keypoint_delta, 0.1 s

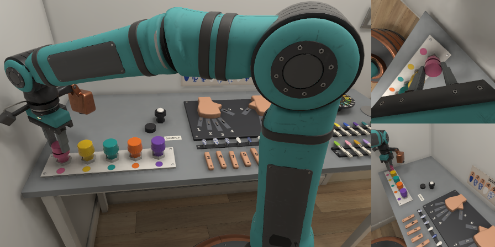R -337 455 499, 0 100 -1, -89 0 46, 40. Camera 527, 3 59 81, 100 -5 0

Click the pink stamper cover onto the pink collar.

R500516499491500506509500497
